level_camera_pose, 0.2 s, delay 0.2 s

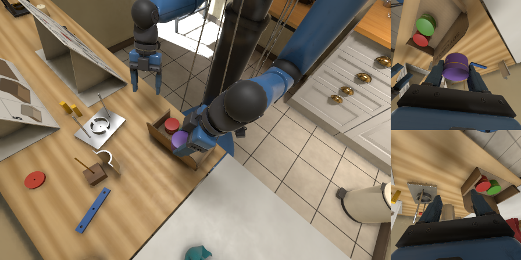R -107 501 435, -2 91 -42, 100 -1 -6, 69. L 21 441 207, -45 89 3, -16 -5 -99, 55. Base. Camera 634, 11 87 49, 99 -13 0
R473625359498591458600499494069 L505610302455589503484495401055 B500500500

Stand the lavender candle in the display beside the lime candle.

R473625359498591458600500494069 L518618315454588512459491409046
